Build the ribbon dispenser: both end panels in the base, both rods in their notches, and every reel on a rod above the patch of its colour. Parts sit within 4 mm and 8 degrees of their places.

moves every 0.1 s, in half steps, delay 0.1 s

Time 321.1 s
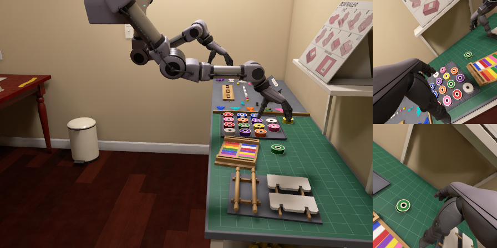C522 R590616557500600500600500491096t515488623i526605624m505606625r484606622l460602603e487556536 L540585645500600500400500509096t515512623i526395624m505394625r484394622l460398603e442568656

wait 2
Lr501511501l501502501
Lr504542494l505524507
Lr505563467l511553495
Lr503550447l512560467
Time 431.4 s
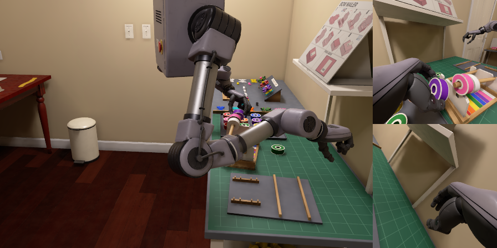C522 R615613467541591509580459544029t515524624i522569625m505569626r489540566l473538559e501593423 L564634618491573432411524538052t515486624i524420625m505420625r488458556l472460551e476576641

L492492499473500509500
L494494499481500506500
L496498498490500503500
hold
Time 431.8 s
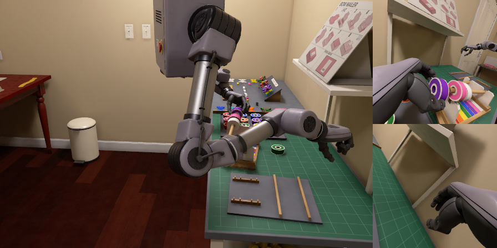C522 R615613467541591509580459544029t515524624i522569625m505569626r489540566l473538559e501593423 L562632617487558420409526533052t515486624i523420625m505420625r488458556l472460551e479578639

hold
hold
L494502483498500502500
L488506465498502502500
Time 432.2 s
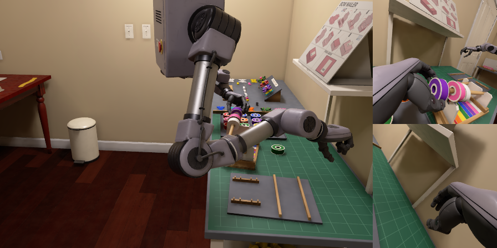C522 R615613467541591509580459544029t515524624i522569625m505569626r489540566l473538559e501593423 L562632617487556418409526533052t515486624i523420625m505420625r488458556l472460551e479579639

L487510461
L490508469
L493506473t500485498r500499500l500499500
L491504473
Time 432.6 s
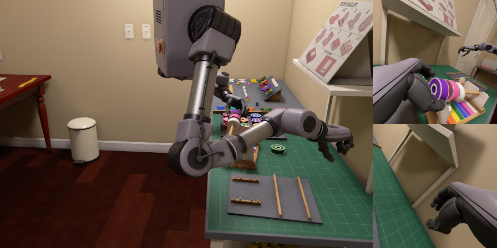C522 R615613467541591509580459544029t515524624i522569625m505569626r489540566l473538559e501593423 L559633609485555418409525533052t515486624i523420625m505420625r488458556l472460551e476580637

L491496475502500500500
L491490477506500499500
L494492479
L494500479
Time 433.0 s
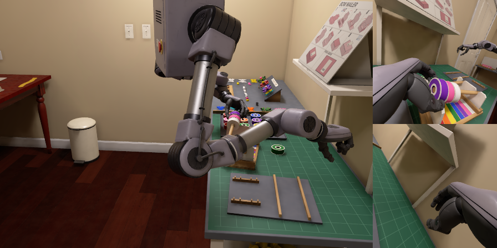C522 R615613467541591509580459544029t515524624i522569625m505569626r489540566l473538559e501593423 L557633604485557419409524534052t514486624i523420625m505419625r488457556l472460551e473579637

L496508480498498500500
L496512484496500500500
L497510492496500500500
hold
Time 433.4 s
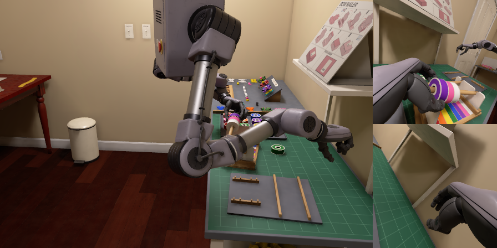C522 R615613467541591509580459544029t515524624i522569625m505569626r489540566l473538559e501593423 L556634600485556418409525533052t514486624i523420625m505419625r488457556l472460551e471580635

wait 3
Lt501493500i500504500m500504500
L500502500t501500500i500501500m500501500
Lt500501500i500499500m500499500
hold
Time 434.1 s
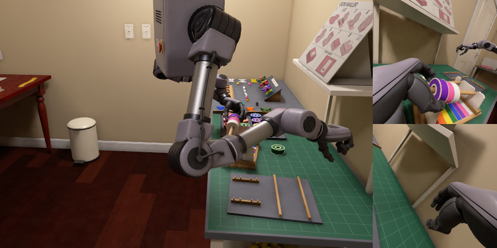C522 R615613467541591509580459544029t515524624i522569625m505569626r489540566l473538559e501593423 L556635600486556418409525533054t514488624i524420625m505419626r488457556l472460551e471581634

L500500500t499500500i500499500m500499500
L500500504t500501500i500498500m500499500
L509494527t500505500i500495500m500495500
L516490554502500500500t501508500i501492500m500492500r500502505l500501504
L523490578511502495500t501508500i501493500r500501505
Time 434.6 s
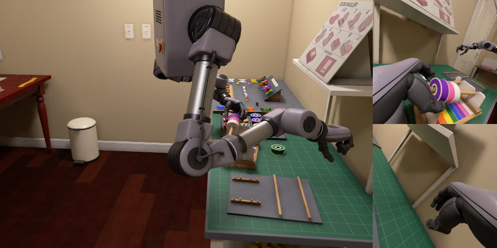C522 R615613467541591509580459544029t515524624i522569625m505569626r489540566l473538559e501593423 L557634602486555418409525533059t514490624i524416625m505416626r488457556l472460551e472581635

L524496584523502491500r500501505l500501504
L523502578531504488500t500502500r500501505l500501504
L520504570535504486500r500501505l500501504
L520506566537504486500r500501504l500501503
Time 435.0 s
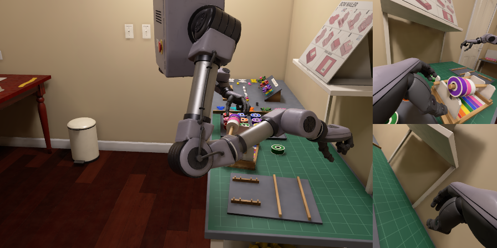C522 R615613467541591509580459544029t515524624i522569625m505569626r489540566l473538559e501593423 L562634619488567427411525538073t515498624i524410625m505410626r489459562l473461556e478577641

L520506566539502485500l500501502
L520506566539504485500
L519506564537504486500
L520506566537504486500
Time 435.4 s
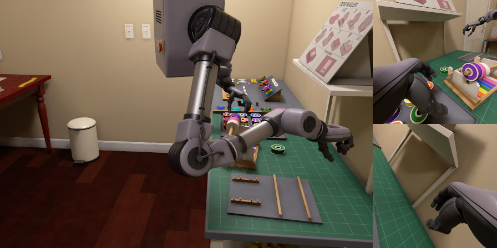C522 R615613467541591509580459544029t515524624i522569625m505569626r489540566l473538559e501593423 L566636633494585447414523546073t515498624i524410625m505410626r489460566l473462559e480573644

L517508564537502486500
L517508564539502485500
L517508564537504486500
L520508566539504485500
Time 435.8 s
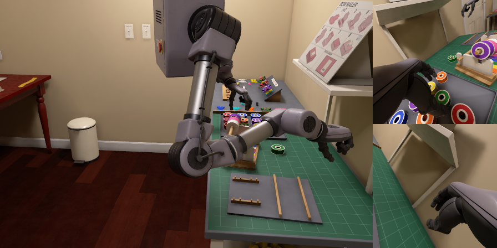C522 R615613467541591509580459544029t515524624i522569625m505569626r489540566l473538559e501593423 L570638648502596471418518554073t515498624i524410625m505410626r489460566l473462559e481570646

L519508564537502486500
L517510564537504486500
L517510564537504486500
L517510564539504485500
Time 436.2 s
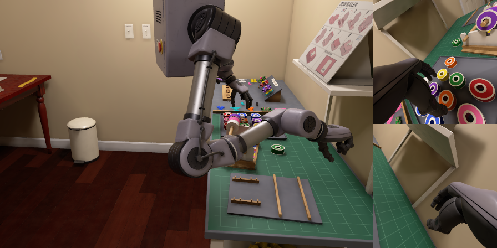C522 R615613467541591509580459544029t515524624i522569625m505569626r489540566l473538559e501593423 L575639662512599496421512560073t515498624i524410625m505410626r489460566l473462559e482570647

L517512564539502485500
L517524562537502486500
L516536554531502488500
L510544533519502494500
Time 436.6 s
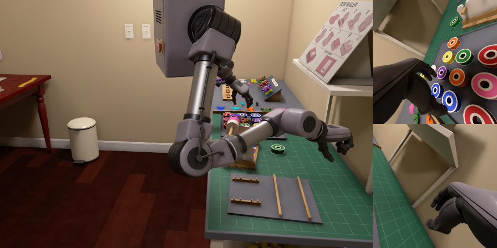C522 R615613467541591509580459544029t515524624i522569625m505569626r489540566l473538559e501593423 L579642677522595522423503564073t515498624i524410625m505410626r489460566l473462559e484573645

L503548512
L500534500
hold
hold
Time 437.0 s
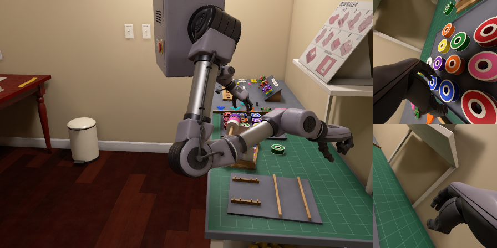C522 R615613467541591509580459544029t515524624i522569625m505569626r489540566l473538559e501593423 L580651681525592529424500565073t515498624i524410625m505410626r489460566l473462559e489579641

hold
L500522500
L500542500t500498500i500502500m500501500
L500550496500500498500t500495500i499506500m500505500
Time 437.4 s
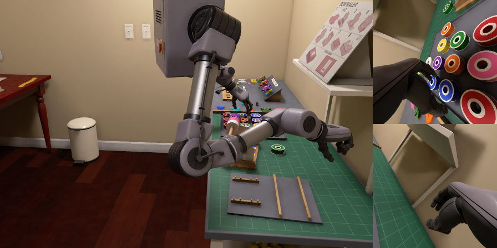C522 R615613467541591509580459544029t515524624i522569625m505569626r489540566l473538559e501593423 L580652682525592530424500565073t515498624i524410625m505410626r489460566l473462559e490580640

L500544498t500492500i499509500m500508500
L500526500t500490500i499510500m500510500
L502510500t500489500i499510500m500511500
Lt500491500i500505500m500505500
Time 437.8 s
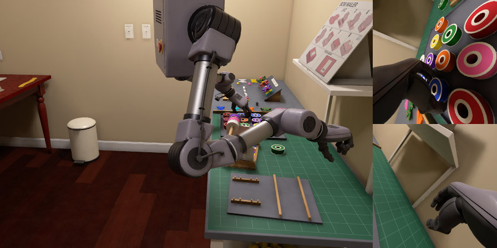C522 R615613467541591509580459544029t515524624i522569625m505569626r489540566l473538559e501593423 L580661681526592529424501565057t515490624i524419625m505417626r489460566l473462559e495584637

L498500500t501499500i500501500m500501499
Lt501492500i500502500m500503499r500500499l500500499
Lt502487498i500506499m500506498r500500497l500500497
L500496500t501485498i499507499
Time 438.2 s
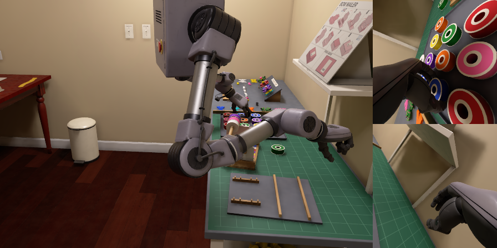C522 R615613467541591509580459544029t515524624i522569625m505569626r489540566l473538559e501593423 L580661681526592530424501565054t515489625i523420625m505420625r489460566l473462559e495584636

L500472502t501485498i499509499m500508498r500500497l500500498
L498442498r500500497l500500498
L494422481494500503500l500500498
L487420455485498506500r500500497l500500498
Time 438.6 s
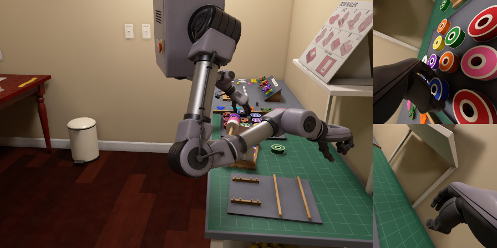C522 R615613467541591509580459544029t515524624i522569625m505569626r489540566l473538559e501593423 L580657681526592530424500564052t515488624i523421625m505421625r489460562l473462556e491581639

L481440426475498509500
L475462406469498512500r500499497l500499498
L472476399465498512500
L470476399463496512500
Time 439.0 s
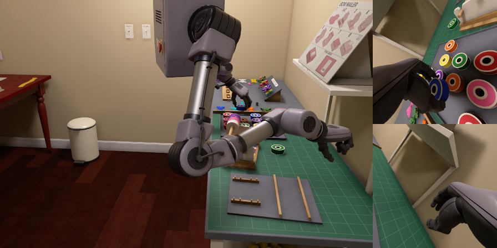C522 R615613467541591509580459544029t515524624i522569625m505569626r489540566l473538559e501593423 L576643667520597517423505563052t515488624i523421625m505421625r488459558l473462554e479572645

L473478404461496515500m500508499r500499498l500499498
L474480410461496515500
L478482418461496515500
L479482426463496514500
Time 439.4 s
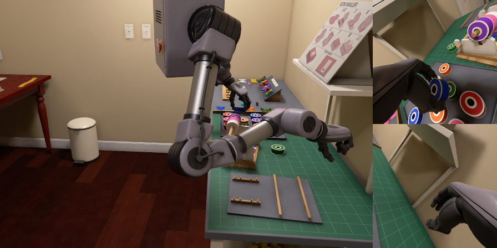C522 R615613467541591509580459544029t515524624i522569625m505569626r489540566l473538559e501593423 L570638646510599492420513558052t515488624i523421625m505421625r488458556l472461551e474566647

L482484434461498515500
L483488442461498513500
L486490449461496513500
L487492455463496514500
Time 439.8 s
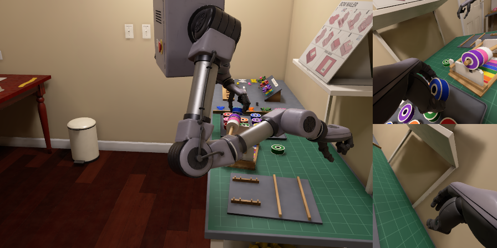C522 R615613467541591509580459544029t515524624i522569625m505569626r489540566l473538559e501593423 L566635633502595470417518553052t515488624i523421625m505421625r488458556l472461551e473565648

L490494465463496514500
L493494471463496514500
L493496477463496514500
L496498482463498514500
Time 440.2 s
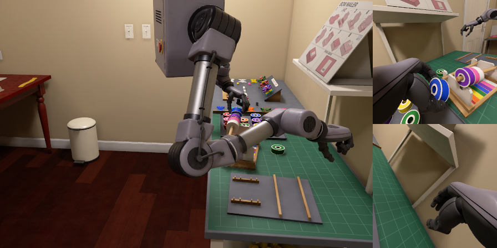C522 R615613467541591509580459544029t515524624i522569625m505569626r489540566l473538559e501593423 L563633622493582443413524544052t515488624i523421625m505421625r488458556l472461551e474569645

L496500484463498514500
L496500484465496512500
L496502486471496511500
L497502492481498508500
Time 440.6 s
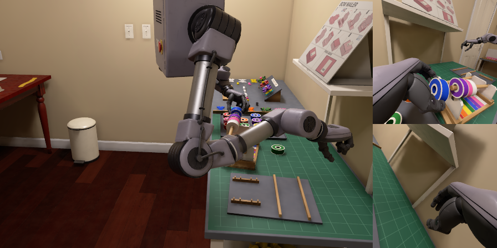C522 R615613467541591509580459544029t515524624i522569625m505569626r489540566l473538559e501593423 L562632618488563424410526535052t515488624i523421625m505421625r488458556l472461551e478576641

L500500496
L500500500496500500500
hold
L500500500
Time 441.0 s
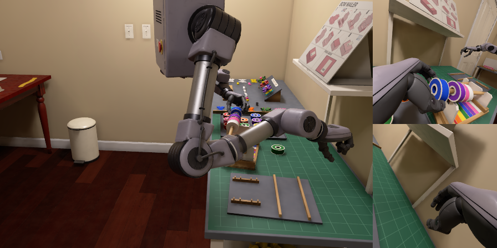C522 R615613467541591509580459544029t515524624i522569625m505569626r489540566l473538559e501593423 L561632617487556418409525532052t515488624i523421625m505421625r488458556l472461551e479579639

L500500496
L494504481500500502500
L490508465498500502500
L489508461
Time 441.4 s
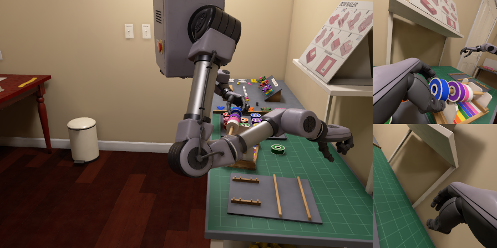C522 R615613467541591509580459544029t515524624i522569625m505569626r489540566l473538559e501593423 L561632615486556418409525532052t515488624i523421625m505421625r488458556l472461551e478579639

L492506469
L493506473
L493504475
L491498475504500500500
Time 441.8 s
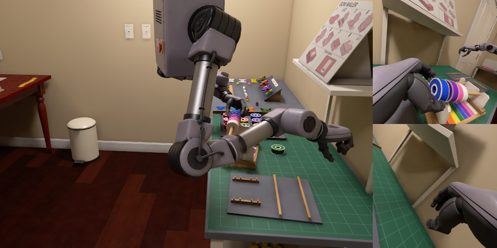C522 R615613467541591509580459544029t515524624i522569625m505569626r489540566l473538559e501593423 L559633608486555418409525532052t515488624i523421625m505421625r488458556l472461551e475580637

L493490477506500497500
L494492479
L493500477
L494508481498500500500
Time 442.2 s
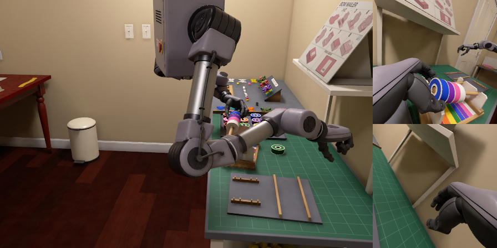C522 R615613467541591509580459544029t515524624i522569625m505569626r489540566l473538559e501593423 L558633604486557419409525533052t515488624i523421625m505421625r488458556l472461551e472579636

L496512484496500502500
L497508492
hold
L500500500
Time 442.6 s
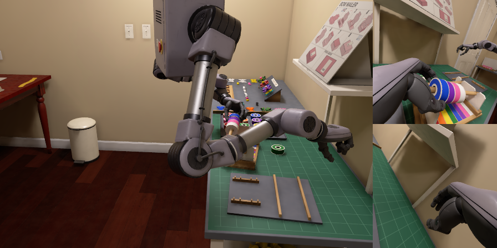C522 R615613467541591509580459544029t515524624i522569625m505569626r489540566l473538559e501593423 L557634600486556418409525532052t515488624i523421625m505421625r488458556l472461551e471581634

hold
hold
hold
Lt500489499i500506499m500506499r500499500l500499500
L500502502t500496500i500502500m500502500r500499500
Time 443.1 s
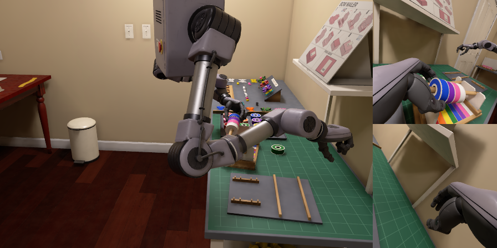C522 R615613467541591509580459544029t515524624i522569625m505569626r489540566l473538559e501593423 L557634600486556418409525532052t515488624i523421625m505421625r488458556l472461551e471581634

Lt500501500i500499500m500499500r500501500l500501500
Lr500501500l500501500
Li500499500m500499500
L500500504t500501500i500499500m500499500
L507496525t500503500i500497500m500497500
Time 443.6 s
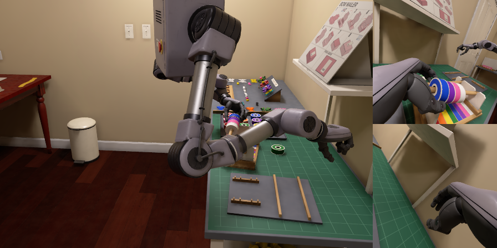C522 R615613467541591509580459544029t515524624i522569625m505569626r489540566l473538559e501593423 L557635600486556418409525532056t514490624i524419625m505419626r488458556l472461551e471581634

L518490548502502498500t500506500i501493500m500493500r500501503l500501502
L529488545507508491500t500508500i501491500m500491500r500501505l500501504
L537488524512516483500t501505500r500500507l500501505
L538490494518520478500r500501506l500501505
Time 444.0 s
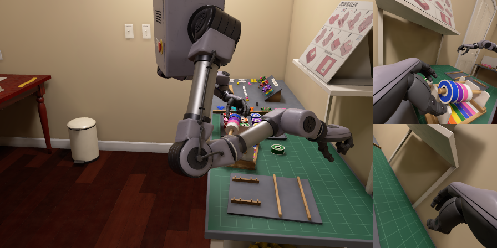C522 R615613467541591509580459544029t515524624i522569625m505569626r489540566l473538559e501593423 L560633608486558420410526535068t514495624i524413625m505413626r488459558l473462553e476581636

L536492478520520478500r500501505l500500504
L533494472519520476500l500500503
L533494472521522475500
L533492470521522475500r500500501
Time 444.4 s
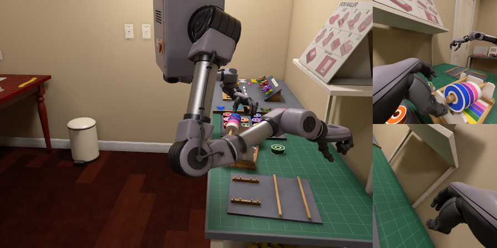C522 R615613467541591509580459544029t515524624i522569625m505569626r489540566l473538559e501593423 L568632604486572432423536553073t515498624i524410625m505409626r489460565l473462559e482586633

L533494472519522476500
L533496472519522476500
L533496470519522476500
L533496470519522476500
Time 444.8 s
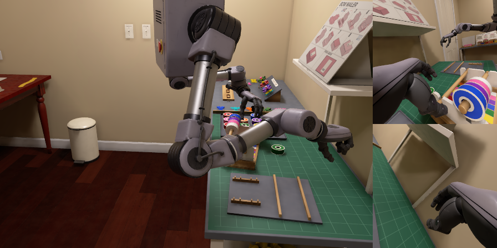C522 R615613467541591509580459544029t515524624i522569625m505569626r489540566l473538559e501593424 L575631599489583445440539570073t515498624i524409625m505409626r489460566l473462559e489592627

L531500470519522476500
L531502470519522476500
L531506470519522476500
L533508470521522475500
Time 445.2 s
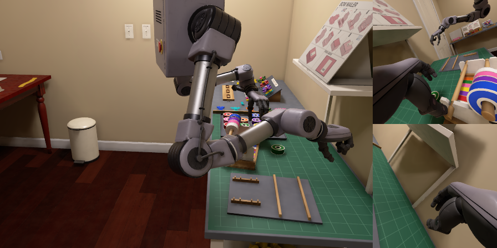C522 R615613467541591509580459544029t515524624i522569625m505569626r489540566l473538559e501593424 L582632593497591458459537583073t515498624i524409625m505409626r489460566l473462559e497597618

L533510472521522475500
L531514472520520478500
L531516470519522476500
L531518470521522475500
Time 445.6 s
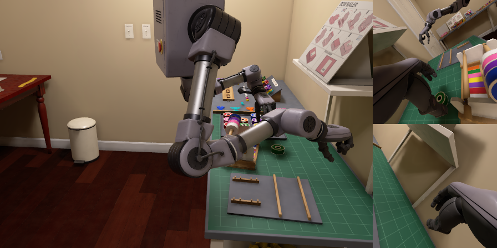C522 R615613467541591509580459544029t515524624i522569625m505569626r489540566l473538559e501593424 L589634588508595471478530593073t515498624i524409625m505409626r489460566l473462559e505602606

L531518470521522475500
L531520470521522475500
L529520471519522476500
L531520472519522476500
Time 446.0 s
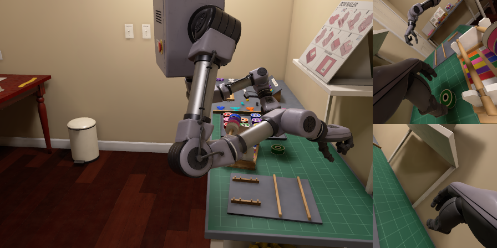C522 R615613467541591509580459544029t515524624i522569625m505569626r489540566l473538559e501593424 L595638583519596481495520598073t515498624i524409625m505409626r489460566l473462559e512604592

L531522472521522475500
L529532474520520478500
L524542477516516480500
L515550486511510487500
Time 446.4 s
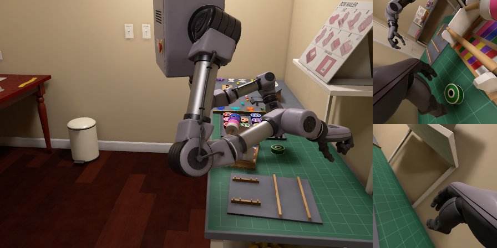C522 R615613467541591509580459544029t515524624i522569625m505569626r489540566l473538559e501593424 L603644577535593491515504599073t515498624i524409625m505409626r489460566l473462559e518605580

L504548496
L500532500
hold
hold
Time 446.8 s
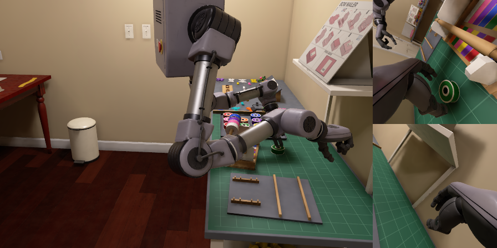C522 R615613467541591509580459544029t515524624i522569625m505569626r489540566l473538559e501593423 L604652576539592493518500598073t515498624i524409625m505409626r489460566l473462559e518604576

hold
L498520500
L500540500500502500500t500497500i500502500m500501499
L500550500t500494500i499506500m500505499
L500542502t500491500i499509500m500508500
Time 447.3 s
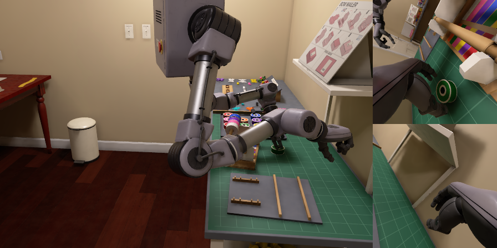C522 R615613467541591509580459544029t515524624i522569625m505569626r489540566l473538559e501593423 L604655576539592493517500598073t515498624i524410625m505409626r489460566l473462559e518604577

L500526502t500490500i499510500m500510500
Lt500489500i499510500m500511500
Lt500496500i500505500m500505500
Lt500497500i500501500m500500499
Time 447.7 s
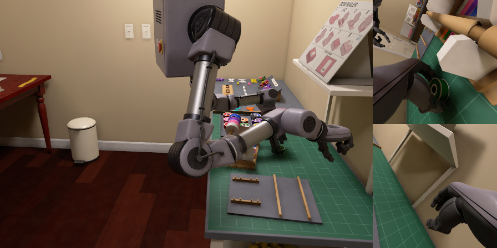C522 R615613467541591509580459544029t515524624i522569625m505569626r489540566l473538559e501593423 L604662576539592493518500598055t515488624i524419625m505419625r489460566l473462559e519604577

Lt501491499i500502499m500502499r500500498l500500499
Lt501485499i500505500m500505499r500500497l500500497
L500494498i500507499m500506499r500500497
L500468498t501485498i499509499m500508499r500500497l500500498
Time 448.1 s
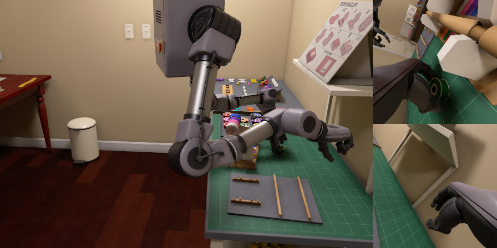C522 R615613467541591509580459544029t515524624i522569625m505569626r489540566l473538559e501593423 L604662576539592493518500598053t515488624i524420625m505419625r489460565l473462559e519604577

L500440500r500500497l500500498
L497426508496494504500r500500497l500500498
L494426515491488511500r500500497l500500498
L491446523486482518500
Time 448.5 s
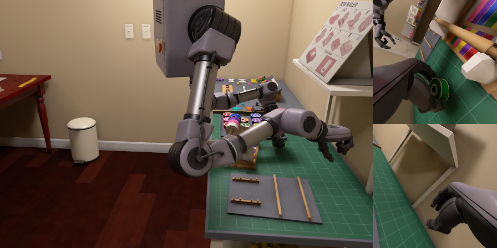C522 R615613467541591509580459544029t515524624i522569625m505569626r489540566l473538559e501593423 L604651577538592493517501599052t515487624i523420625m505420625r489460561l473462555e518604577

L489466529480478522500r500499497l500499498
L486476534479476527500
L482476538479476527500
L479474541479478527500r500499499l500499498
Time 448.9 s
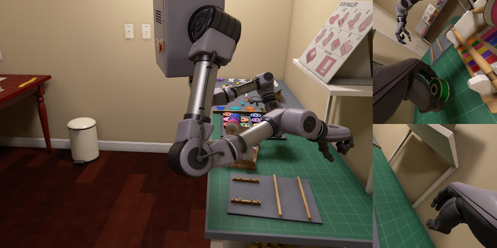C522 R615613467541591509580459544029t515524624i522569625m505569626r489540566l473538559e501593423 L601643582525596486501514599052t515487624i523420625m505420625r488459557l473461553e517604587

L475472543479478525500
L469468548479478527500
L464468551479478527500r500499499l500499500
L456470555477478527500
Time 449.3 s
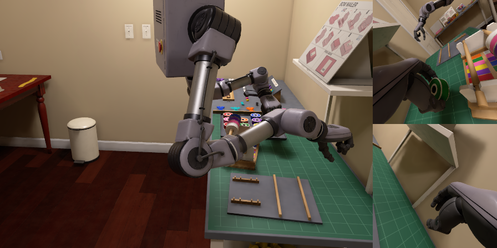C522 R615613467541591509580459544029t515524624i522569625m505569626r489540566l473538559e501593423 L595637590510596475481527594052t515487624i523420625m505420625r488458556l472461551e513602602

L446476559475478525500
L440484557476478523500
L439492551476476523500
L443500543476476523500
